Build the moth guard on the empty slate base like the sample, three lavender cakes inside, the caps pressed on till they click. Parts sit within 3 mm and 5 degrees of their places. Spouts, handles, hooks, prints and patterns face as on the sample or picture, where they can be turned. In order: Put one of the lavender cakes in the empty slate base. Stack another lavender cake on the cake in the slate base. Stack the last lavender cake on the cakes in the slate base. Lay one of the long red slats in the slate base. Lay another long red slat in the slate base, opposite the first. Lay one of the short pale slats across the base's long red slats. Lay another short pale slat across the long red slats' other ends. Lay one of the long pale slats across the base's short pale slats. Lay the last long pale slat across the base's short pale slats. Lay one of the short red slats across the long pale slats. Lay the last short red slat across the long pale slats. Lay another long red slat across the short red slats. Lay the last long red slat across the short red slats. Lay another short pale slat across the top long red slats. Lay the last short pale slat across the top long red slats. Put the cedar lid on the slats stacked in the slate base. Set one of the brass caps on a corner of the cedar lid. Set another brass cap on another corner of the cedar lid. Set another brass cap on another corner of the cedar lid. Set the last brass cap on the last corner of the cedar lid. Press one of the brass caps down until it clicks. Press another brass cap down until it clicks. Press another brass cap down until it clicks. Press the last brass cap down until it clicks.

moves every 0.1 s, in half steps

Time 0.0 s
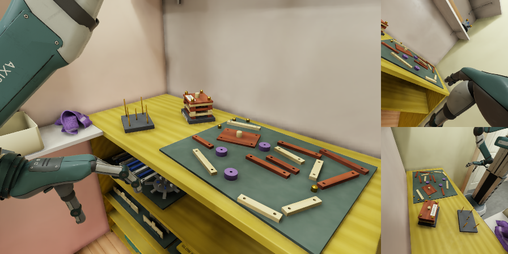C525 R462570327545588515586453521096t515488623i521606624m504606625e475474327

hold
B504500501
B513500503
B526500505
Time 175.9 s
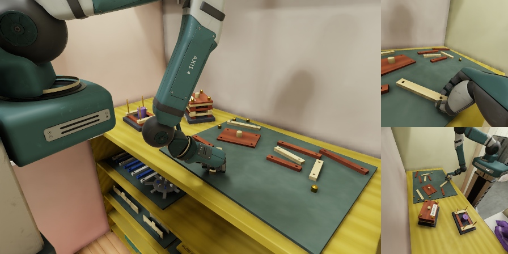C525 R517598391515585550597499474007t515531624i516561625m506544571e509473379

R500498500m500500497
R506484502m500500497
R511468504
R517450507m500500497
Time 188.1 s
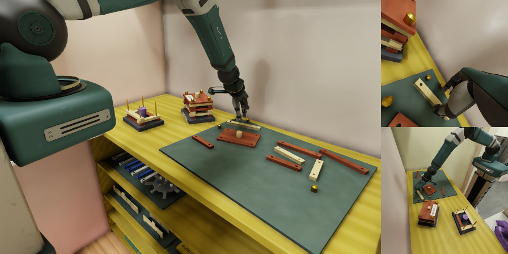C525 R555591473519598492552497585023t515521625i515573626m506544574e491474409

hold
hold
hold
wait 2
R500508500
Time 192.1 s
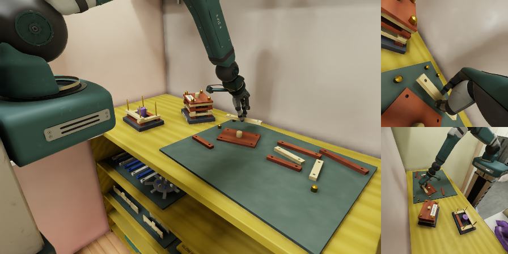C525 R552585457519598491555497583007t515531624i516561626m507544564e491462403

R476504413500510500500
R478504414499510502500
R479504412499510502500
R478504414499510502500
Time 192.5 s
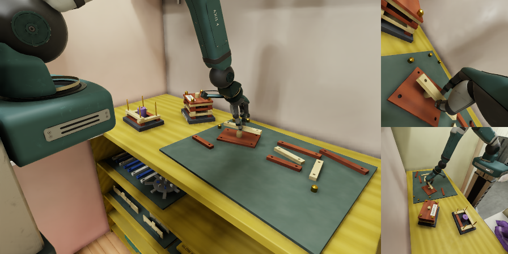C525 R548586442519598490561497579007t515531624i516561626m507544564e491456396

R476504413500512500500
R479506417500512500500
R482518431499510502500
R488530448497508501500
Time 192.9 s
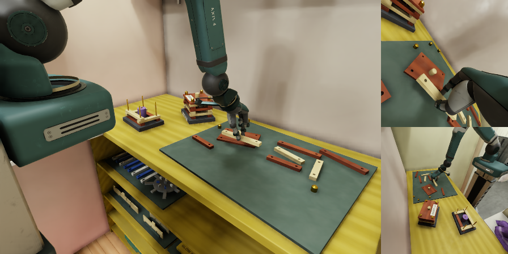C525 R543588423518598488568497573007t515531624i516561626m507544564e493453390

R495540470
R500542489
R501536498
R500526500
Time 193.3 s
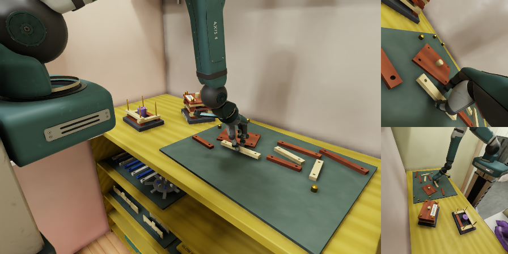C525 R542596419517598487569498572007t515531624i516561626m507544564e497459391

R500512500
hold
R500500500
Rt502509498m500501499
Rt501507498i500494498
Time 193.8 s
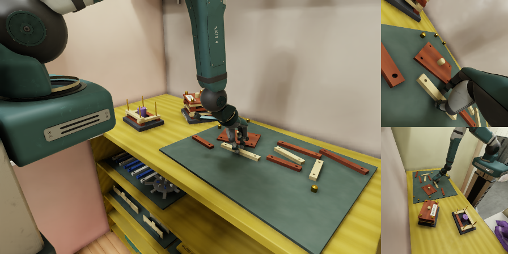C525 R542598419517598487569497572007t515531624i516561626m507544564e498461391

Rt500502499i500498499m500500499
Rt499499500i500501500m500499501
Rt499497500i500503500
Rt500495500i500505500
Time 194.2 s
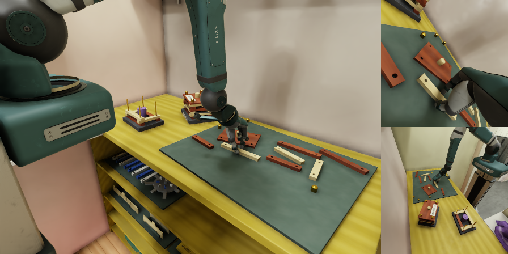C525 R542598419517598487569498572009t515529624i516563626m507544563e498461391

Rt500488500i500513500m500499505
Rt500492500i500510500
Rm500500506
Ri499501500m499500506
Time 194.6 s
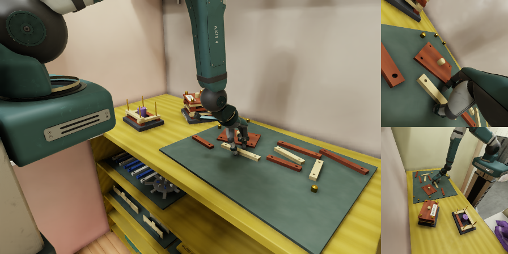C525 R542598419517598487569497572023t515520624i516574626m507543568e498461391

Rm499500505
Rm500500504
hold
R500498500
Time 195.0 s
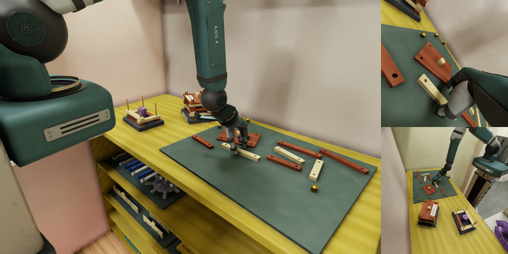C525 R542598419517598487569498572024t515520624i515574626m506543574e498461391

R500488500
R501476498502502501500
R507466492506510502500
R514466486509518506500
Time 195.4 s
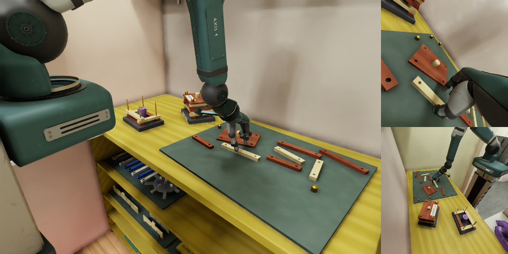C525 R543592418515598489572496569024t515520624i515574626m507543574e497457390

R518478481512524509500
R521492480513526511500
R521498478513528511500
R522500476513528510500
